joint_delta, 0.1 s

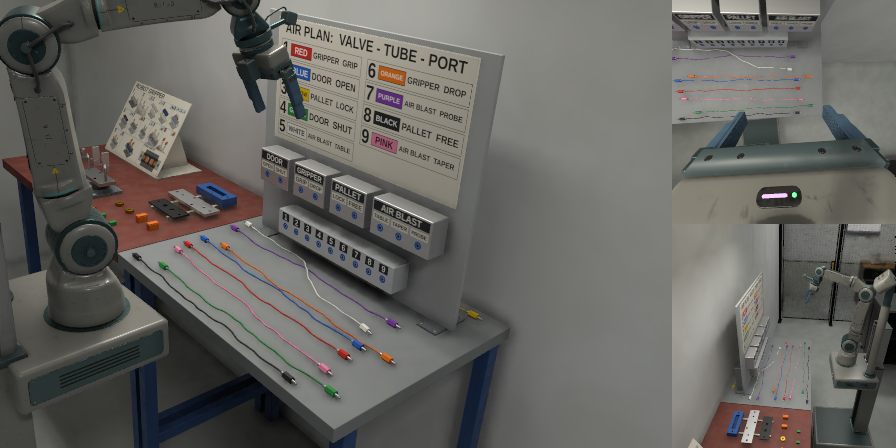R joints 12 -14 -17 94 0 77 -30, 381 -194 1389, 37 -12 -92, -1 -99 13, 110. Torso joints 574. Base. Camera -425 -1118 1686, 67 62 -40, 70 -71 8

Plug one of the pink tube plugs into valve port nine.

R452468527595515338575500
